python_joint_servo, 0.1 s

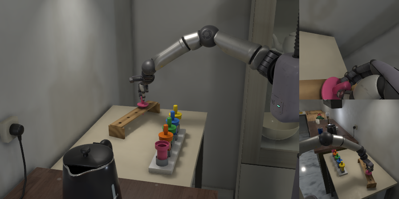R joints 121 37 2 63 109 49 -85, 547 -507 111, 0 0 -100, 14 -99 0, 10, tips 13 29 105, 21 52 106, 5 51 106, -8 34 53. Torso joints 825. Base. Camera 651 1008 658, -8 -94 -34, -100 10 -2
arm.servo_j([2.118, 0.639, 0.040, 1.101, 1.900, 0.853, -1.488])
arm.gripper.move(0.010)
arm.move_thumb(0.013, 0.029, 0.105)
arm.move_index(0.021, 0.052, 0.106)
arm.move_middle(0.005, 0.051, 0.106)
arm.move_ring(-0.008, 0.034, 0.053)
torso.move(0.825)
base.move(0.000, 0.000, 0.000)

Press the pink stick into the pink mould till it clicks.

arm.servo_j([2.261, 0.651, 0.023, 1.160, 1.892, 0.890, -1.582])
arm.gripper.move(0.000)
arm.move_thumb(0.014, 0.041, 0.100)
arm.move_index(0.019, 0.046, 0.104)
arm.move_middle(0.005, 0.044, 0.103)
arm.move_ring(-0.008, 0.034, 0.051)
